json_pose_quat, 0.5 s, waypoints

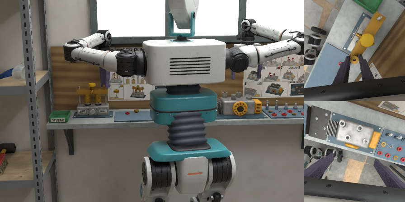R 311 -402 221, 0 0 -100, 0 -100 0, 128. L 527 296 165, 0 0 -100, 85 52 0, 27. Base. Camera -1679 457 631, 95 -18 -25, -19 -98 -1
{"right": {"position": [0.311, -0.402, 0.221], "rotation": [0.000, 1.000, 0.000, 0.000], "gripper": 0.128}, "left": {"position": [0.527, 0.296, 0.165], "rotation": [0.001, -0.489, -0.872, 0.001], "gripper": 0.027}, "base": [0.000, 0.000, 0.000]}

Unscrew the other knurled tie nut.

{"left": {"rotation": [0.001, -0.486, -0.874, 0.001], "gripper": 0.042}}
